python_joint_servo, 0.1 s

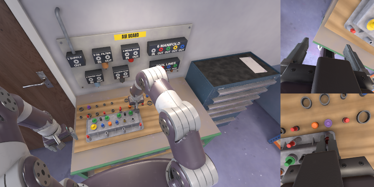R joints -10 47 26 78 -10 14 18, 554 -108 87, 27 1 -96, 4 -100 0, 10. L joints 21 11 39 108 0 21 0, 347 298 167, 0 0 -100, 36 -93 0, 94. Torso joints 778. Base. Camera 18 -17 850, 63 -15 -76, -23 -97 0
right.servo_j([-0.180, 0.824, 0.446, 1.365, -0.176, 0.241, 0.308])
right.gripper.move(0.010)
left.servo_j([0.363, 0.196, 0.683, 1.890, -0.003, 0.374, 0.002])
left.gripper.move(0.094)
torso.move(0.778)
base.move(0.000, 0.000, 0.000)

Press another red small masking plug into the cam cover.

right.servo_j([-0.179, 0.851, 0.453, 1.347, -0.187, 0.225, 0.318])
right.gripper.move(0.000)
left.servo_j([0.363, 0.198, 0.683, 1.889, -0.004, 0.375, 0.004])
